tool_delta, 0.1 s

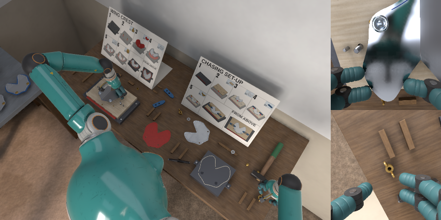R 412 1157 193, 0 100 0, -51 0 86, 34, tips 0 -26 145, 12 25 146, -12 25 146. L -272 1183 737, 10 99 2, -65 5 76, 40, tips 0 29 130, 12 -32 133, -12 -24 130. Base. Camera 1266, -2 88 47, 100 2 0

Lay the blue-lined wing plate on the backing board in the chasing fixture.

R500500500500500500501t500500500i500500500m500500500 L502502511500500500485t500495498i500509497m500500500
